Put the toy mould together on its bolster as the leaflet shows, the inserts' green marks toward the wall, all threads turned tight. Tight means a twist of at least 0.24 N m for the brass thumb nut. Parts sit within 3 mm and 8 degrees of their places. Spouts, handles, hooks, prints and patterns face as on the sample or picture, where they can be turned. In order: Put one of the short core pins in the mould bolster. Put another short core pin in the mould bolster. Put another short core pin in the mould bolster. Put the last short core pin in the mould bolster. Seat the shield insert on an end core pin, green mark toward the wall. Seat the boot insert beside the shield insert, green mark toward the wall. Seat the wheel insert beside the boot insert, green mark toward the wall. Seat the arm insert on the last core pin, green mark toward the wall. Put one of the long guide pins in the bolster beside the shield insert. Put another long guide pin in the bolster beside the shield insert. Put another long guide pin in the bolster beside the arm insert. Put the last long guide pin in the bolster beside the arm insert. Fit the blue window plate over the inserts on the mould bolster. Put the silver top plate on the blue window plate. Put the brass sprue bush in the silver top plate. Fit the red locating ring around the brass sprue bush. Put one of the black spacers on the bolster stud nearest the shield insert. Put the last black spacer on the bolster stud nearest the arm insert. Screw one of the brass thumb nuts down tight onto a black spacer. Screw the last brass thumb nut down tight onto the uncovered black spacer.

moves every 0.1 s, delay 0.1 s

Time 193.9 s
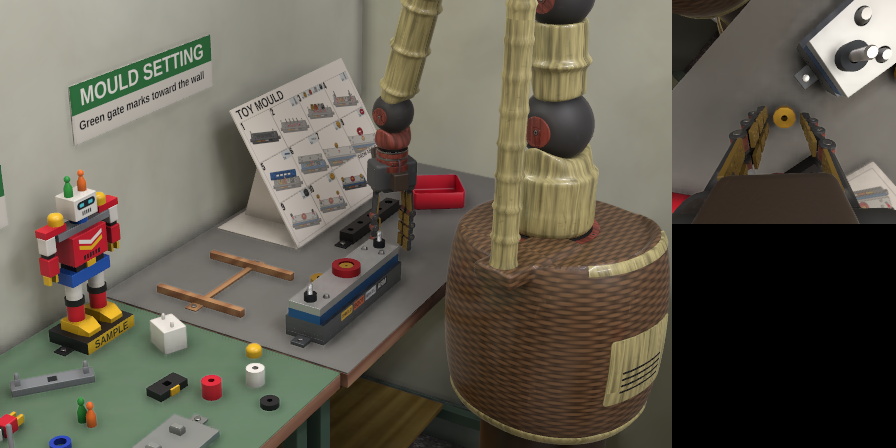C524 R530743767500600500408500461049e559577740

R501507500500500500474
R501504500
hold
hold
hold
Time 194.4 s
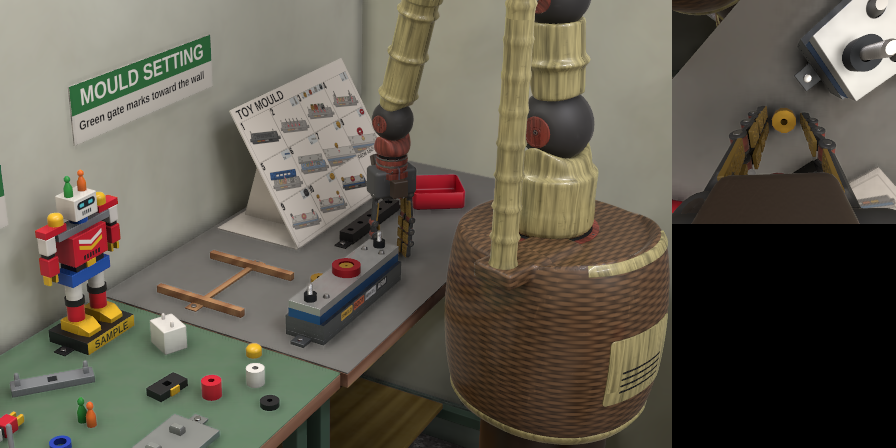C524 R530747767500600500408500461049e557579742

hold
R501499500
hold
hold
hold
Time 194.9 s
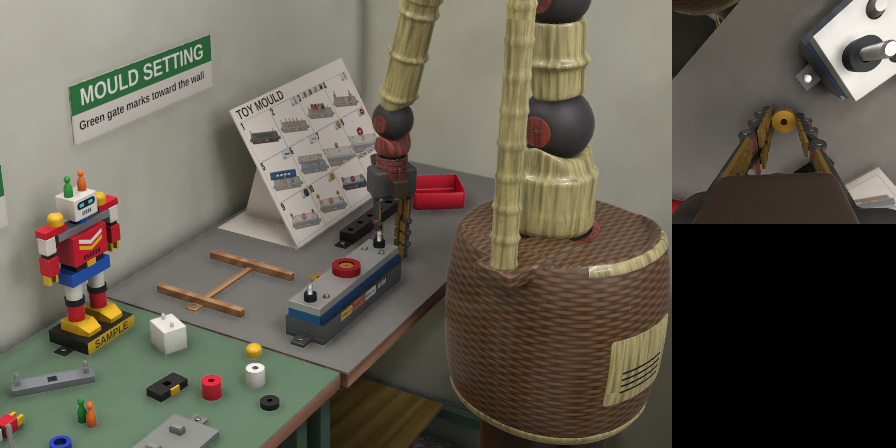C524 R530747767500600500408500461034e557579742

hold
R501491500
R501481499
R501465498
R501455496500498500500
